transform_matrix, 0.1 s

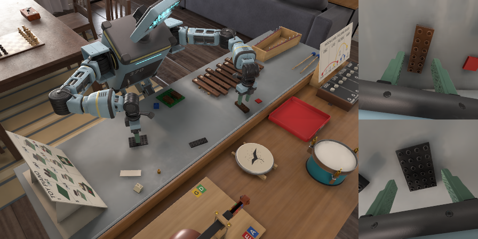R 477 -284 57, 1 0 -100, 90 -44 0, 77. L 635 328 56, 0 0 -100, 14 99 0, 46. Base. Camera 1292 -659 1039, -55 44 -71, 62 79 0
right matrix: 0.440 0.898 0.007 0.477 0.898 -0.440 0.004 -0.284 0.007 0.005 -1.000 0.057; gripper: 0.077
left matrix: -0.991 0.135 0.001 0.635 0.135 0.991 0.000 0.328 -0.001 0.000 -1.000 0.056; gripper: 0.046
base: 0.000 0.000 0.000

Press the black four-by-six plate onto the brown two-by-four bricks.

right matrix: 0.425 0.905 0.007 0.478 0.905 -0.425 0.004 -0.286 0.007 0.005 -1.000 0.055; gripper: 0.080
left matrix: -0.991 0.135 0.000 0.635 0.135 0.991 0.000 0.328 -0.001 0.000 -1.000 0.056
